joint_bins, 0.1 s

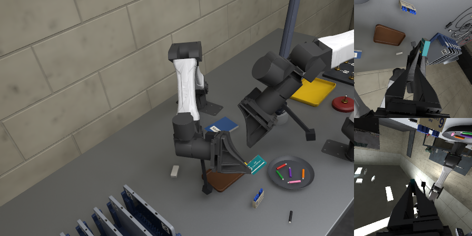R joints 31 33 111 -61 14 -16, 392 91 139, -30 95 3, -88 -26 -39, 9. L joints 40 -12 108 41 85 -43, 347 82 197, 47 -50 -73, 88 22 42, 16. Camera 909 357 792, -57 -54 -62, -59 79 -14

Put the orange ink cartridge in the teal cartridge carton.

128 128 128 128 128 128 24 132 122 135 139 130 108 55
